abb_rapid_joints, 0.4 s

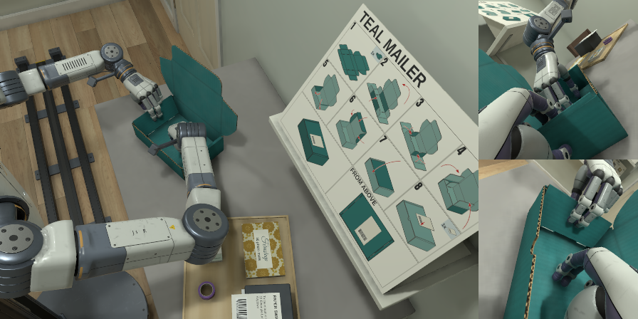R joints 64 24 -88 81 79 -41 -19, 543 21 17, 1 0 -100, 30 96 1, 53, tips 14 12 124, 23 80 125, 6 81 125, -10 40 66, -21 39 59. L joints 34 34 -33 67 113 -75 -89, 551 168 46, 4 -52 -85, -4 85 -52, 17, tips 15 -33 123, 23 -65 125, 6 -65 125, -10 -41 62, -21 -40 56. Torso joints 747. Base. Camera 169 -659 1096, 37 41 -83, 74 -67 0
T_ROB_R: MoveAbsJ [63.6,23.8,-88.5,81.3,78.8,-41.5,-19.4], vmax, fine, tool0;
T_ROB_R: g_MoveTo 52.9;
T_ROB_R: Set_thumb [14.2,12.4,124.3];
T_ROB_R: Set_index [23.2,80.0,125.4];
T_ROB_R: Set_middle [6.4,80.5,125.4];
T_ROB_R: Set_ring [-10.2,40.3,66.2];
T_ROB_R: Set_little [-21.0,39.3,59.4];
T_ROB_L: MoveAbsJ [33.7,34.1,-33.2,66.6,112.8,-74.7,-89.3], vmax, fine, tool0;
T_ROB_L: g_MoveTo 16.9;
T_ROB_L: Set_thumb [15.2,-32.7,123.1];
T_ROB_L: Set_index [23.4,-64.6,124.9];
T_ROB_L: Set_middle [6.0,-64.5,124.9];
T_ROB_L: Set_ring [-9.7,-40.7,62.2];
T_ROB_L: Set_little [-20.9,-39.8,56.5];
Set_torso [746.6];
Set_base [0.0,0.0,0.0];

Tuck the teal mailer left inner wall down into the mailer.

T_ROB_R: MoveAbsJ [61.9,22.9,-88.5,78.1,80.6,-40.3,-22.8], vmax, fine, tool0;
T_ROB_R: g_MoveTo 37.9;
T_ROB_R: Set_thumb [16.4,16.8,124.3];
T_ROB_R: Set_index [23.8,80.8,125.5];
T_ROB_R: Set_middle [6.5,81.1,125.6];
T_ROB_R: Set_ring [-10.2,40.3,66.5];
T_ROB_R: Set_little [-21.4,39.2,59.0];
T_ROB_L: MoveAbsJ [35.8,33.0,-37.3,63.6,109.6,-73.0,-89.1], vmax, fine, tool0;
T_ROB_L: g_MoveTo 0.3;
T_ROB_L: Set_thumb [16.4,-47.5,118.5];
T_ROB_L: Set_index [22.3,-56.5,123.0];
T_ROB_L: Set_middle [6.0,-56.8,122.3];
T_ROB_L: Set_ring [-9.7,-41.0,61.2];
T_ROB_L: Set_little [-21.5,-40.7,54.7];
Set_base [0.0,-0.1,0.0];
